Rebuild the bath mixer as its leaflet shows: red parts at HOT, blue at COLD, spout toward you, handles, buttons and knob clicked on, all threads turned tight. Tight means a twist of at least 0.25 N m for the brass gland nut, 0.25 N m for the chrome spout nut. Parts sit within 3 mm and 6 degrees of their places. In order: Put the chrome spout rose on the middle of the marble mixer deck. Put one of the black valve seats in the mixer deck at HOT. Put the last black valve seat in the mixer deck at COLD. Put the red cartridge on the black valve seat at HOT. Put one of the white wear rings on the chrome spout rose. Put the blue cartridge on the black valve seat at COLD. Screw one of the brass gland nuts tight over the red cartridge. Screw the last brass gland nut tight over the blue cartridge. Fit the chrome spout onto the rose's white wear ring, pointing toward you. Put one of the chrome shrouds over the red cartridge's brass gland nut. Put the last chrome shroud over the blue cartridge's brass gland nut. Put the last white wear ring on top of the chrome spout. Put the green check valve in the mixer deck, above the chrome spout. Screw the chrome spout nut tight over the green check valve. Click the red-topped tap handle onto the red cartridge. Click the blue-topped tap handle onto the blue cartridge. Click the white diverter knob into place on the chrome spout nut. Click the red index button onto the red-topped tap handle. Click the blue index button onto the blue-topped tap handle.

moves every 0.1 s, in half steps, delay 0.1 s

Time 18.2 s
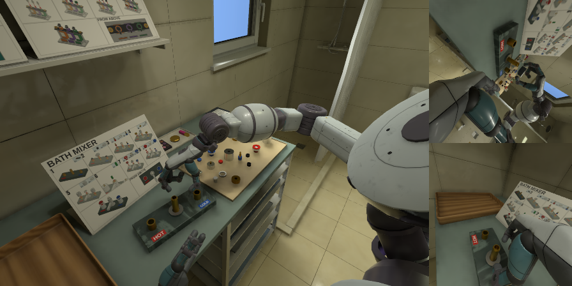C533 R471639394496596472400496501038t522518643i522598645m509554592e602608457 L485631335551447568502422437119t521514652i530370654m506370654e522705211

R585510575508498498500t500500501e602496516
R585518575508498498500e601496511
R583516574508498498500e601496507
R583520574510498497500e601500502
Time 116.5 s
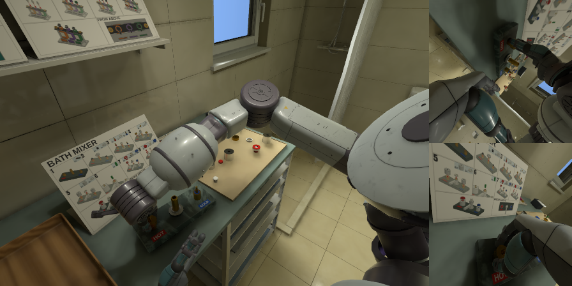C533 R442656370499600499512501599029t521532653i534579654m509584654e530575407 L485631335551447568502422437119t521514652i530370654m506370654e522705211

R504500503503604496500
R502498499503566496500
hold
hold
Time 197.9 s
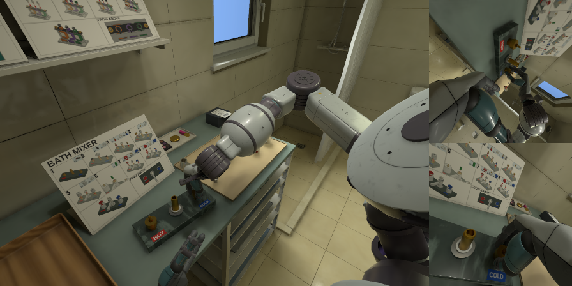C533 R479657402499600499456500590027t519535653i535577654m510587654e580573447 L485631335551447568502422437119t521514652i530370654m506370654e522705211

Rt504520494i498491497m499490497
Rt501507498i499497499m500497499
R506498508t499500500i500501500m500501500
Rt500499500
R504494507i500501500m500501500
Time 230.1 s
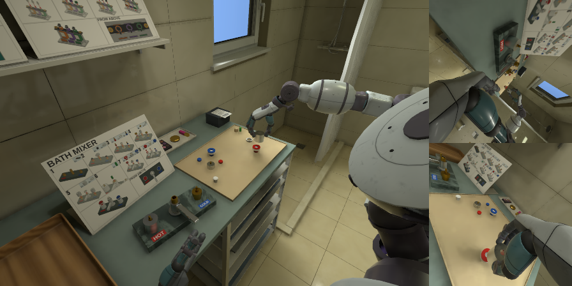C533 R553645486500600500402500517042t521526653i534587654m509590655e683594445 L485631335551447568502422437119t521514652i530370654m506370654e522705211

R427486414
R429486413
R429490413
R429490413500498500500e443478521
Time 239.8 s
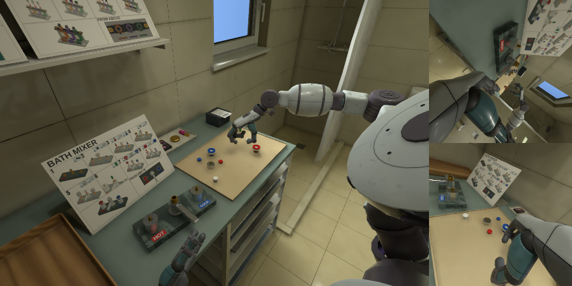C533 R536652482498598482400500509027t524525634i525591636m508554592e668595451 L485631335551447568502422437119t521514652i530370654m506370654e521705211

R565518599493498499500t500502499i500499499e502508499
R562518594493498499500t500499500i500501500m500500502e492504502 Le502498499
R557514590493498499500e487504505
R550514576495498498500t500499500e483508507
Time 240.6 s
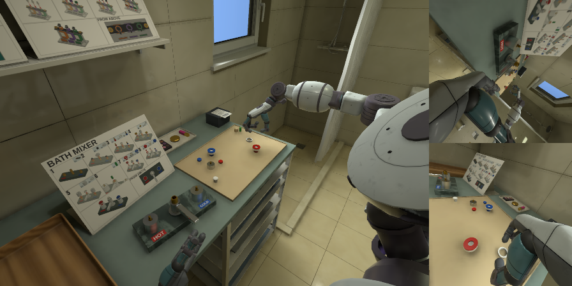C533 R557657512498596474400500506027t524525633i525591635m508554593e665598453 L485631335551447568502422437119t521514652i530370654m506370654e522705211

R502500504500500500500
hold
hold
hold
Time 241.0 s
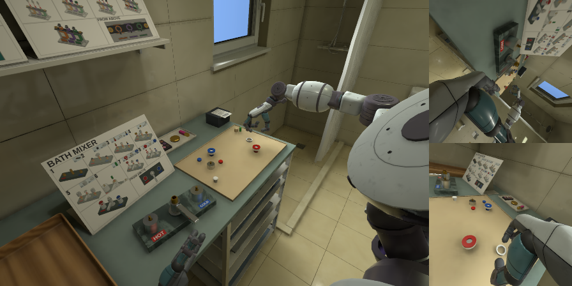C533 R557657513498596473400500506027t524525633i525591635m508554593e665598453 L485631335551447568502422437119t521514652i530370654m506370654e522705211

R492510502
R483522502
R469540505
R460552506
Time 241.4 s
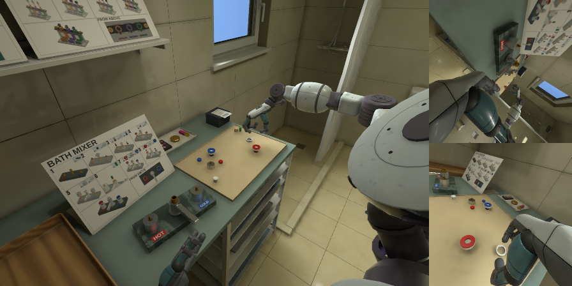C533 R554661514498596473400500506027t524525633i525591635m508554593e662599454 L485631335551447568502422437119t521514652i530370654m506370654e522705211

R462556505e461514512
R477550503e474510507
R489536501
R500524500
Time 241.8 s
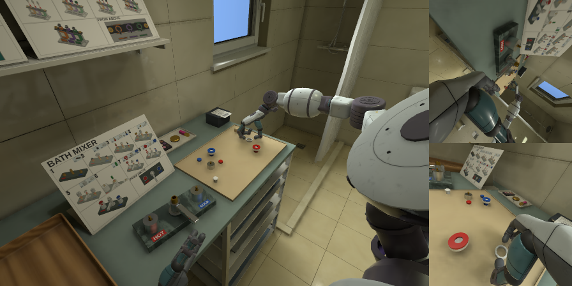C533 R548671514499596473400500506027t524525633i525591635m508554593e656602456 L485631335551447568502422437119t521514652i530370654m506370654e522704211

hold
R500504500
hold
Ri500499501
Rt500501501
hold
Rt500502500i500499500
R500504500t500505500i500495500
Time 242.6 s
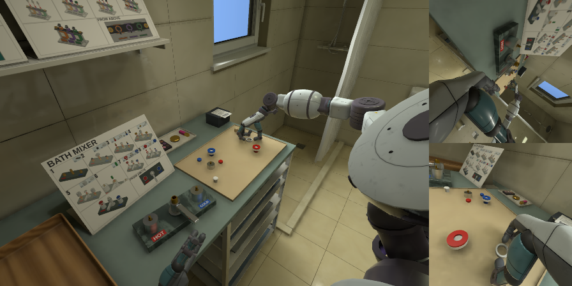C533 R548672514498596474400500506026t524526633i525591635m508554593e656602455 L485631335551447568502422437119t521514652i530370654m506370654e522705211

R500502500
R500500500t500505500
Ri501495500
Ri501495500
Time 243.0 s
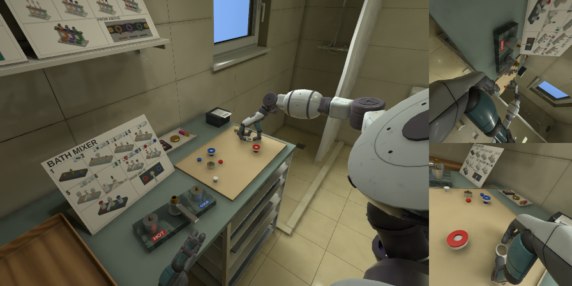C533 R549672514498596474400500506019t524531633i525585635m508554593e656602455 L485631335551447568502422437119t521514652i530370654m506370654e522705211

Rt500502500i501495500
Rt500499500i500500499
Rt500501499i500498499m500500496
hold
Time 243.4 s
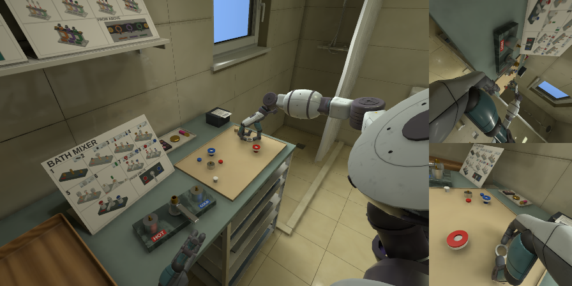C533 R548672514498596474400500506018t524530633i526583635m508554592e656602455 L485631335551447568502422437119t521514652i530370654m506370654e522705211

Rt500504499i500496499m500500496
Rm500500496
Rm500500496
Rm500500496
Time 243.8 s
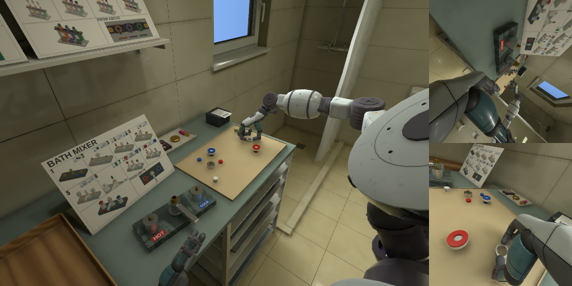C533 R548672514498596474400500506016t524532633i526583635m508554586e656602455 L485631335551447568502422437119t521514652i530370654m506370654e522705211

Rm500500496
Rm500500496
hold
R500500500
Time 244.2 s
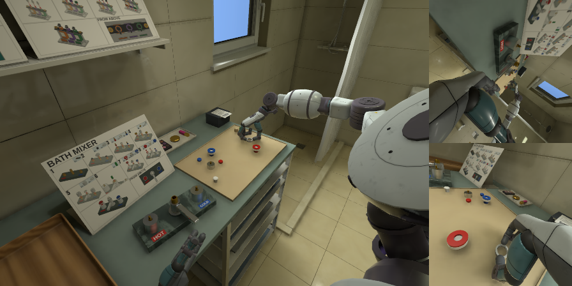C533 R549672514498596474400500506016t524532633i526583635m508554582e656602455 L485631335551447568502422437119t521514652i530370654m506370654e522705211

R500492500
R500482500
R498462496
R495446491
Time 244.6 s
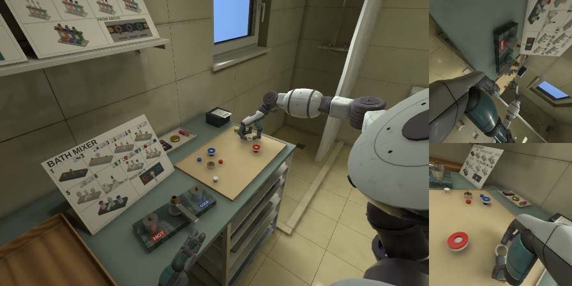C533 R548666514498596474400500506016t524532633i526583635m508554581e656601455 L485631335551447568502422437119t521514652i530370654m506370654e522705211

R482442471e510474497
R465450448
R450466424m500501499
R441480411499498498500m500501500
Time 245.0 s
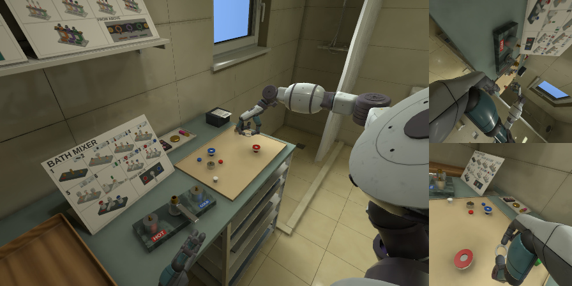C533 R542658505498596474400500506016t524532633i526583635m508555581e659597455 L485631335551447568502422437119t521514652i530370654m506370654e522704211

R438486406e500490500
R437486404e492484502
R438484406e492488502
R436480407e484486504 Le501496502
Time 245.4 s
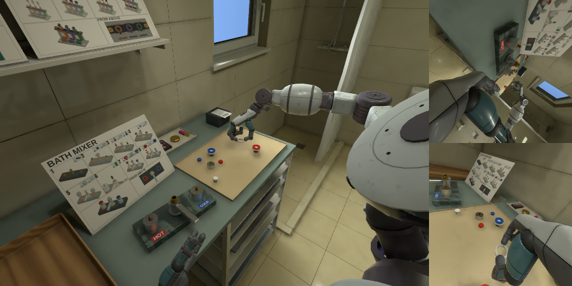C533 R529655486499596474400501505016t524532633i526583635m508555581e657594455 L485631335551447568502422437119t521514652i530370654m506370654e521705211

R438488406498498501500e480490504
R436484405e473486505
R439490403e467484506
R438486406e463482506
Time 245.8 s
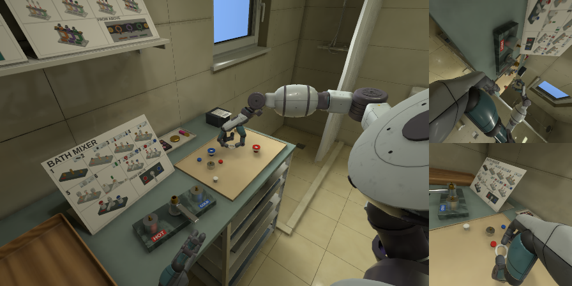C533 R516652466499596473400501504016t524532633i526583635m508555581e652592456 L485631335551447568502422437119t521514652i530370654m506370654e522705211

R438482406e458484507
R438488406e454486507
R438486406e451478506
R438484406e441476504
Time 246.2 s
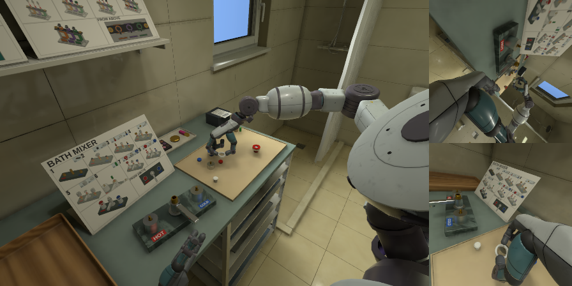C533 R503649447499596473400500504016t524532633i526583635m508555581e642588458 L485631335551447568502422437119t521514652i530370654m506370654e522705211

R438486406500498500500e440474503
R437486404e435472501
R437486404i500497500e427474499
R438486406t500501499i500498500m500500501e427472496
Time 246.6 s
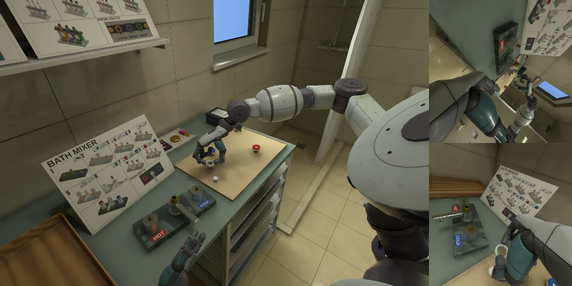C533 R490646428500596473400501503016t524532633i526583635m508555581e628582458 L485631335551447568502422437119t521514652i530370654m506370654e522705211

R438486406m500499502e421472492
R438484406501498502500e419470489
R437484404m500499502e417470485
R438486406m500500502e415472482
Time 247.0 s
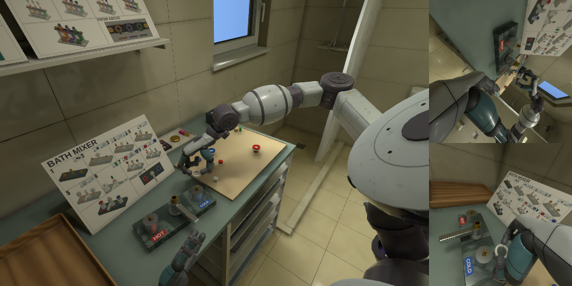C533 R477643409500596474400501502016t525532633i526583635m508554583e611576456 L485631335551447568502422437119t521514652i530370654m506370654e522705211

R440486410e419474480
R444486417e424472477
R453490430
R464494445
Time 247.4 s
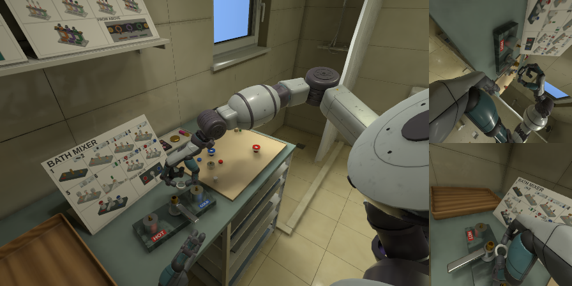C533 R465641392500596474400501502016t525532633i526583635m508555585e595571452 L485631335551447567502422437119t521514652i530370654m506370654e522705211

R477506465
R488518482
R496524493
R499520498
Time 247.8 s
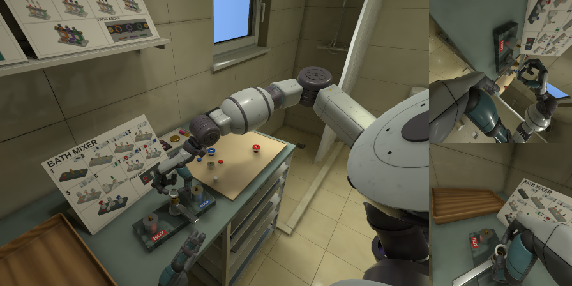C533 R462643387500596474400500502016t525532633i526583635m508555585e590571450 L485631335551447568502422437119t521514652i530370654m506370654e522705211

R500512500
hold
hold
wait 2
R498502501501500493500e491494496
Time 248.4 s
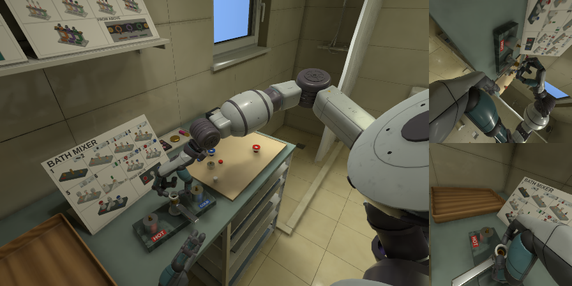C533 R462645387500596473400500502016t525532633i526583635m508555585e590572450 L485631335551447568502422437119t521514652i530370654m506370654e522705211

R498504501500500487500e478488489
R498508501
R500514500500498496500
R503520501
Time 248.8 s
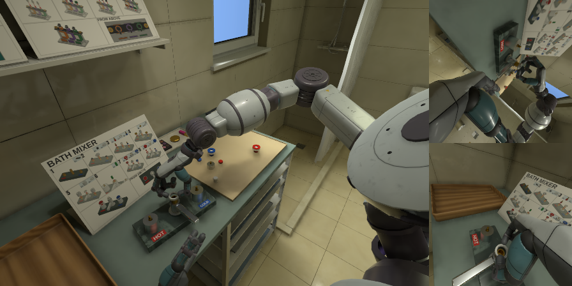C533 R461646387506596473400506502016t525532633i526583635m508555585e587571449 L485631335551447568502422437119t521514652i530370654m506370654e522705211

R500522500
R500522500
R500518500
R500510500
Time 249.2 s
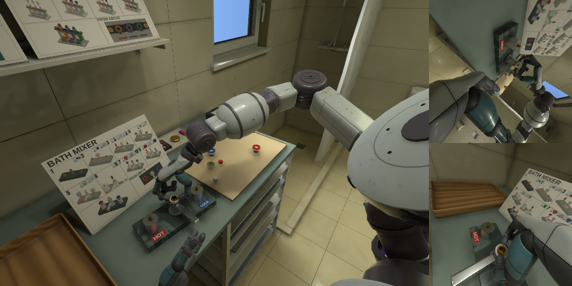C533 R462651387506596473400507502016t525532633i526583635m508555585e586574450 L485631335551447568502422437119t521514652i530370654m506370654e522705211

hold
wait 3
R500500500
R500498500t500501500i500499500
Rt500499500i500501500
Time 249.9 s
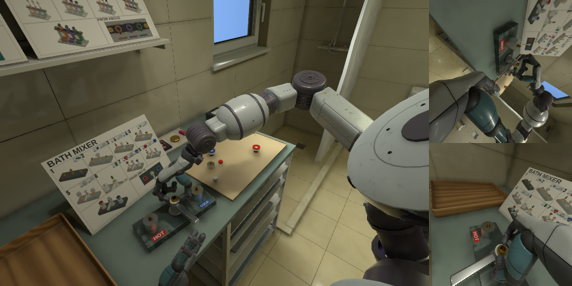C533 R462651387506596473400507502016t525532633i526583636m508555585e586574450 L485631335551447568502422437119t521514652i530370654m506370654e522705211

R500494500
R500486500t500498500i500501500
R502472504500502500500i500502500e505482497
R509458516502506499500t500496500i499505500m500500503e521472500
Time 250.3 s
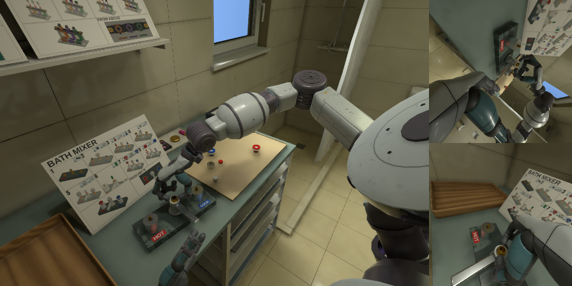C533 R462648387506596473400507502018t524531633i525584636m508555585e587572450 L485631335551447568502422437119t521514652i530370654m506370654e522705211

R517452532502510499500t500494500i499507500m500500505e533468503
R533468557503518501500t500496500m500500506e556476511
R545492580504524500500m500500505e570486517
R552508597504526500500e578496519
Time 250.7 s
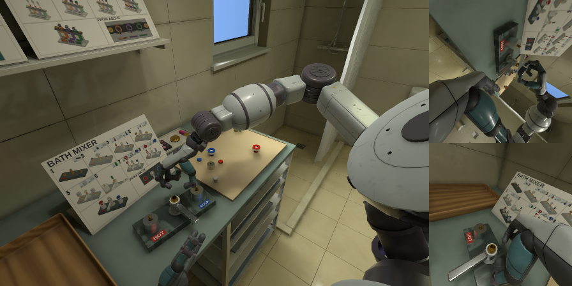C533 R468642398502597475401506514026t524526633i525591636m508554591e597568451 L485631335551447568502422437119t521514652i530370654m506370654e522705211

R555512602506528499500e577498516
R555512602506528499500m500500501e578502515
R556510600506528499500e576500511
R557510601506528499500e573504509
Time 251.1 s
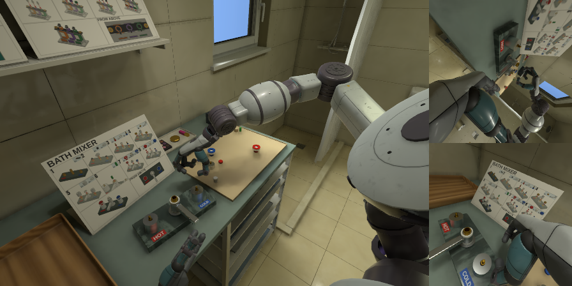C533 R479644418498597478406506533026t524526633i525591636m508554593e614568454 L485631335551447568502422437119t521514652i530370654m506370654e522705211

R555512602508530498500e569502506
R555512602508530498500e565512506
R554512600508528498500e565538511
R554512600507528496500e562542510
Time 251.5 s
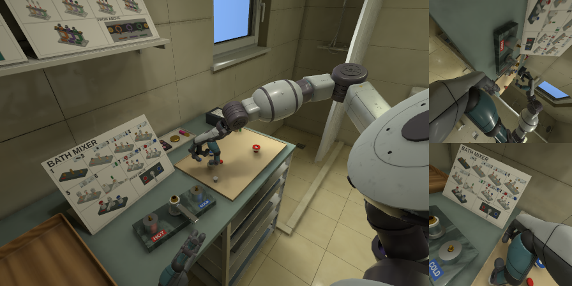C533 R490646439494598483415504552026t524526633i525591636m508554593e628572456 L485631335551447568502422437119t521514652i530370654m506370654e522705211

R555514602505528497500e556526504
R552510601505528497500e552512499
R554510600507528496500e546508498
R554512600507530496500e542510498
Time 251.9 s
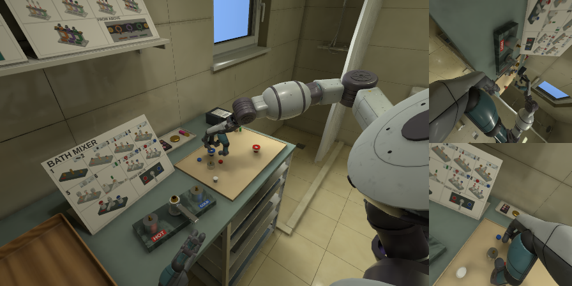C533 R502649460493599487427504568026t524526633i525591636m508554593e639576456 L485631335551447568502422437119t521514652i530370654m506370654e522705211

R554510600507530496500e539508497
R554512600507530496500e530510497
R553512603506528494500e526508497
R553512603506528494500e521506498
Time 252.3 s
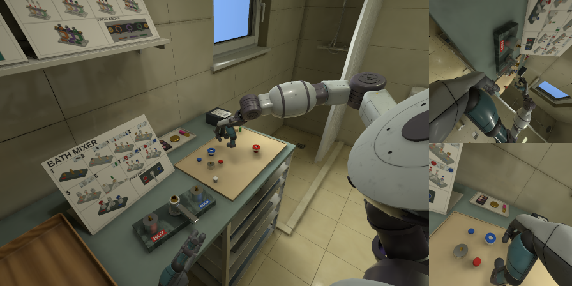C533 R513651481494599492443503582026t524526633i525591636m508554593e646578455 L485631335551447568502422437119t521514652i530370654m506370654e522705211

R552510601506528494500e520510499
R553512599506530494500e514522501
R552512601504530495500e513528502
R553512603504530495500
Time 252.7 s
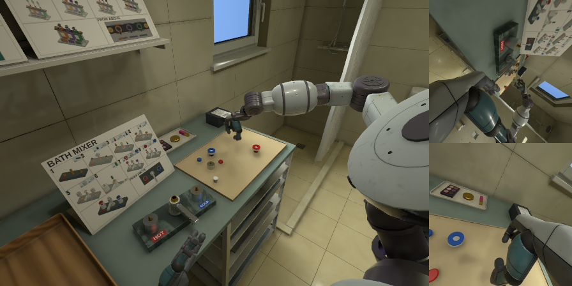C533 R525653502495600496461502592026t524526633i525591636m508554593e650582455 L485631335551447568502422437119t521514652i530370654m506370654e522705211

R552514601504528495500
R549512596506526494500e492502502
R546510589504526495500
R538506575504522495500
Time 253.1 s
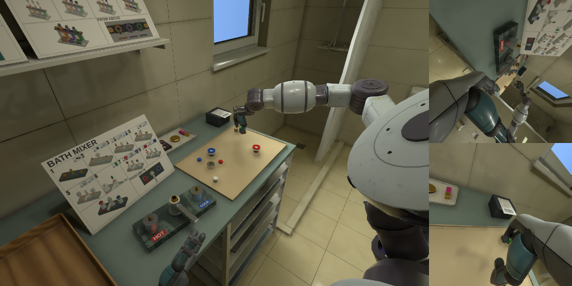C533 R536656522498600498480501598026t524526633i525591636m508554593e650584456 L485631335551447568502422437119t521514652i530370654m506370654e522705211

R529508559503518496500
R520504541503512496500
R511502526
R504500512502502499500
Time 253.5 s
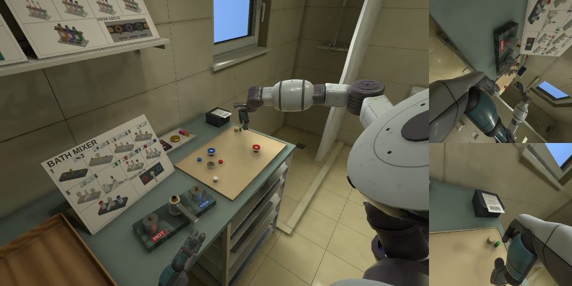C533 R541657531500600499489501599026t524526633i525591636m508554593e648585456 L485631335551447568502422437119t521514652i530370654m506370654e522705211

R502500504502502499500
R500500500
hold
hold
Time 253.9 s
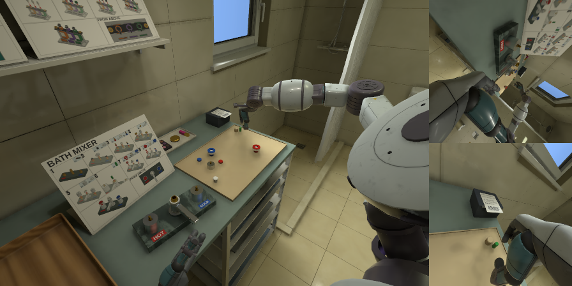C533 R541657532500600500490500599026t524526633i525591636m508554593e648585456 L485631335551447568502422437119t521514652i530370654m506370654e522705211

R498494501t500504500i501496500
R497490504t500505500i501494500
R496500514
R494518523t500503500i501494500e480502504
R489538535i501495500e469504505
